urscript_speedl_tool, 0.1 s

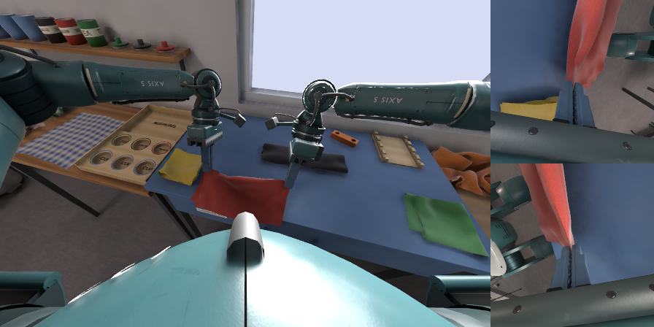R 114 351 243, -18 90 -40, 22 43 87, 2. L -106 351 295, -6 89 -44, -22 -44 -87, 2. Base. Head 0 49. Camera 1209, 0 75 66, 100 0 0

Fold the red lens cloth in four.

speedl(in_tool([-0.005, 0.117, 0.004, 0.19, -0.01, 0.01]), a=5) # right
rq_move(255) # right
speedl(in_tool([-0.003, -0.120, 0.005, -0.21, 0.01, 0.00]), a=5) # left
rq_move(244) # left
set_base([0.000, 0.000, 0.00])
set_head([0.00, 0.00])
